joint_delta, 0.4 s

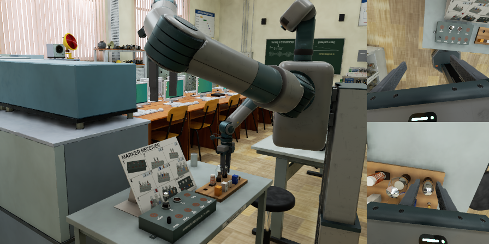R joints 74 69 -120 110 -114 51 -116, 424 -454 52, -1 0 -100, -24 -97 0, 46. L joints 121 57 -87 118 119 -106 66, 455 298 580, 0 0 -100, 0 -100 0, 128. Torso joints 861. Base. Camera 28 1200 709, 36 -91 -21, -93 -37 2

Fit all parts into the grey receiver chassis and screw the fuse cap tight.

R504491481492494484509500 L501500500499501499500500 T499 B500500500
